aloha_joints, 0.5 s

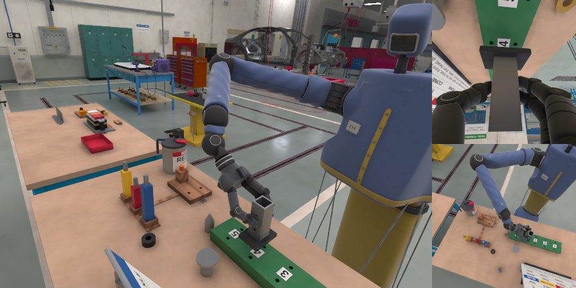R joints 105 30 -114 105 -26 36 -19, 685 114 178, -31 69 -65, -93 -36 6, 39, tips 0 -30 176, 15 31 178, -15 32 178. Torso joints 821. Base. Camera 1048 606 657, -36 -85 -39, -93 38 5
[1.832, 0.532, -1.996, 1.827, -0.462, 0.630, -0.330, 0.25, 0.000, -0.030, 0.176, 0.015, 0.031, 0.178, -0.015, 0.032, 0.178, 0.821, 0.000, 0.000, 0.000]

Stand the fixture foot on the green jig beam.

[1.827, 0.531, -1.996, 1.828, -0.457, 0.626, -0.342, 0.16, 0.000, 0.001, 0.163, 0.015, 0.006, 0.169, -0.015, 0.006, 0.170, 0.821, 0.000, 0.000, 0.000]
